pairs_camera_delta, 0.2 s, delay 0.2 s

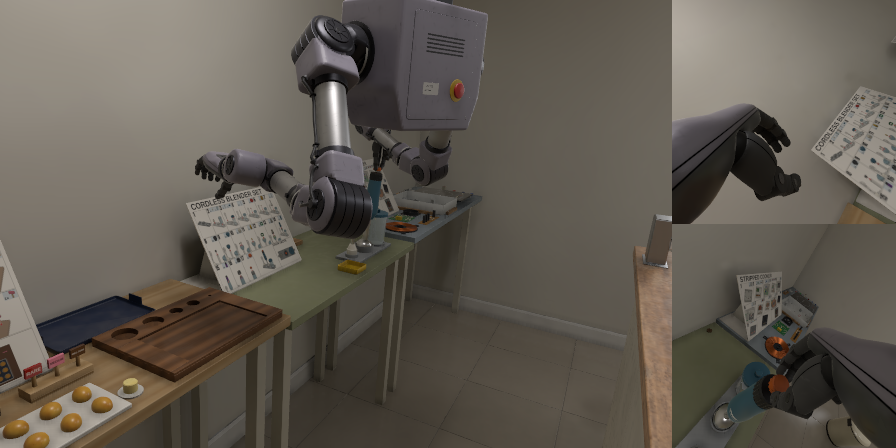R 156 -218 1890, -12 95 29, 37 -23 90, 22, tips 14 28 124, 22 65 125, 5 64 125, -12 43 56, -28 40 50. L -303 -97 1271, -46 56 69, 27 83 -49, 40, tips 15 -19 124, 23 -74 125, 5 -75 125, -13 -75 122, -34 -75 109. Base. Camera 1393, 6 -97 -26

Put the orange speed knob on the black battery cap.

R: position x=-1 y=+5 z=+1 grip=-15 thumb thumb_x=+1 thumb_y=+16 thumb_z=-4 index index_x=-1 index_y=-7 index_z=-2 middle middle_x=+0 middle_y=-9 middle_z=-3 ring ring_x=+0 ring_y=+0 ring_z=+0 little little_x=+0 little_y=-1 little_z=+1 | L: grip=-1 thumb thumb_x=+0 thumb_y=+0 thumb_z=+0 index index_x=+0 index_y=+0 index_z=+0 middle middle_x=+0 middle_y=+1 middle_z=+0 ring ring_x=+0 ring_y=+0 ring_z=+0 little little_x=+0 little_y=+0 little_z=+0 | base forward=+0 left=+0 turn_left=+0.0
